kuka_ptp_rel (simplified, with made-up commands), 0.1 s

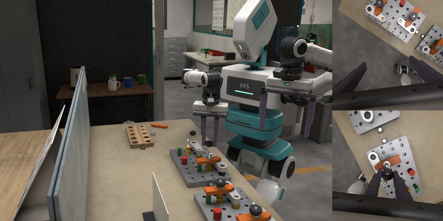R joints 101 -10 -85 49 -84 100 -148, 510 75 992, -1 0 -100, 47 -88 0, 33. L joints 134 44 -118 69 -64 106 -149, 499 360 1126, 0 0 -100, 17 -99 0, 128. Torso joints 314. Base. Camera 1407 741 1476, -67 -68 -30, -71 70 0

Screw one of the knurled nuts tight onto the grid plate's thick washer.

R: PTP_REL {A1 -0.02, A2 -0.54, A3 -0.03, A4 -0.89, A5 -0.09, A6 -0.05, A7 -0.37}
R: GRIP(0.0)
L: PTP_REL {A1 0.03, A2 0.01, A3 0.00, A4 0.05, A5 0.00, A6 0.00, A7 0.04}
